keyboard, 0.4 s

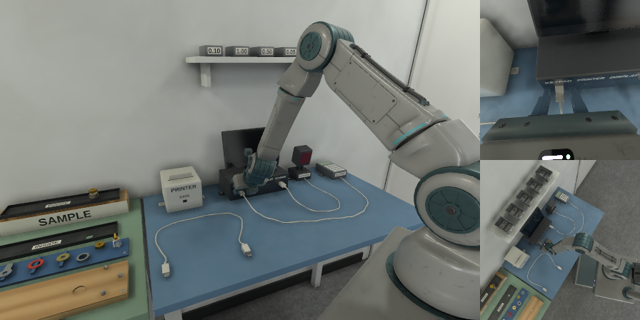R 7 451 852, -26 72 65, 93 0 37, 38. Camera 503, 0 36 93, 100 0 0

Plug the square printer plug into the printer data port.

> d7 r26 s31 e13
